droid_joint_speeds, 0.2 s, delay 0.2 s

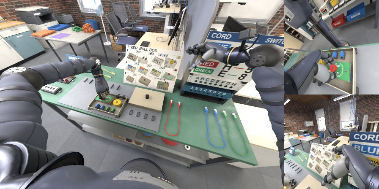R joints 56 44 -31 108 -107 58 -131, 586 -114 333, 12 75 -65, 95 11 30, 96, tips 15 -12 123, 21 106 124, 4 106 125, -13 107 122, -28 104 102. L joints 88 53 -106 70 122 -98 -134, 478 366 55, 0 0 -100, 85 52 0, 22, tips 15 -27 125, 24 -64 125, 7 -63 125, -10 -43 56, -22 -42 51. Torso joints 705. Base. Camera 126 16 563, 64 14 -76, 21 -98 0

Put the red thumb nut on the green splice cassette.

[0.00, 0.00, 0.01, -0.01, 0.02, 0.00, -0.02, 0.00, 0.000, 0.000, 0.000, 0.000, 0.000, 0.000, 0.000, 0.000, 0.000, 0.000, 0.000, 0.000, 0.000, 0.000, 0.000, 0.05, 0.58, -0.04, 0.48, 0.35, 1.07, 1.50, 0.66, 0.000, 0.003, 0.000, 0.000, -0.011, 0.001, 0.000, -0.015, 0.000, 0.000, 0.006, 0.020, 0.003, 0.014, 0.013, -0.003, 0.000, 0.000, 0.00]
